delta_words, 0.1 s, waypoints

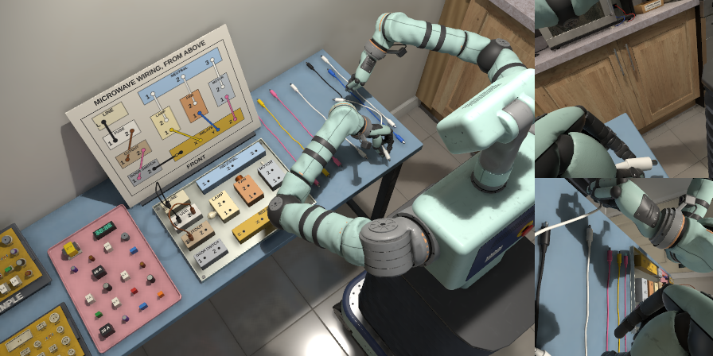R 167 1180 938, -47 86 19, -36 1 -93, 9, tips 13 24 104, 13 54 105, 5 37 62. L 258 1244 743, 25 91 -34, -81 0 -59, 1, tips 12 -29 104, 14 -48 105, 6 -38 52. Base. Camera 1289, -6 88 47, 100 6 0

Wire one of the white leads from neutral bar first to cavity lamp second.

R left 16 down 64 away 20 tipnear 1 ccw 10 open 1t500500500i500500500m500500500 L right 0 close 1t501489497i502510496 B500500500
